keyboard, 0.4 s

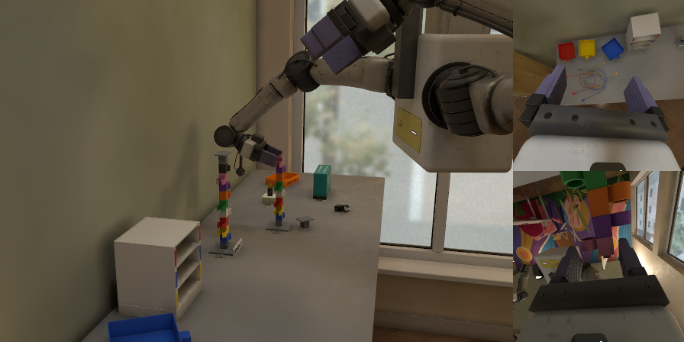R 59 403 1709, 91 35 -24, 25 0 97, 60. L 102 35 829, -76 63 17, 41 26 87, 94. Base. Camera 643, 0 25 97, 100 0 0

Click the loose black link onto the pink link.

R> a4 r8 w1 e1
